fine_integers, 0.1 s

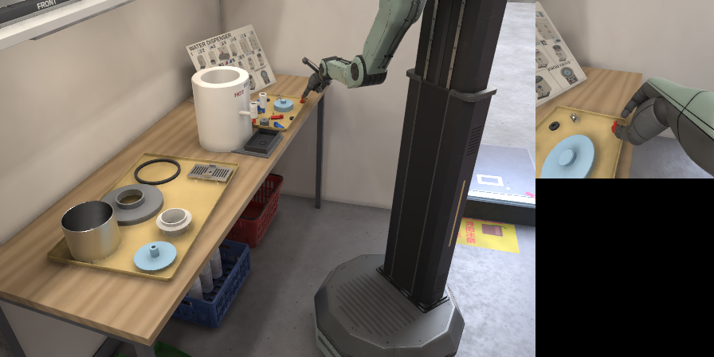R -75 -705 856, 32 -46 -83, -82 -57 0, 10, tips 19 36 149, 21 77 150, 8 53 89, -13 49 79. Base. Camera 1014 908 1683, -40 -73 -55, -87 50 -4
-7461,-70538,85554,24595,-12791,7517,1013,1909,3553,14889,2062,7689,14965,831,5263,8888,-1349,4867,7931,0,0,0

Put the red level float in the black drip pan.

-6850,-71348,84510,24541,-12866,7482,1059,1911,3559,14890,2007,7654,14951,827,5269,8904,-1349,4804,7860,4,1,0
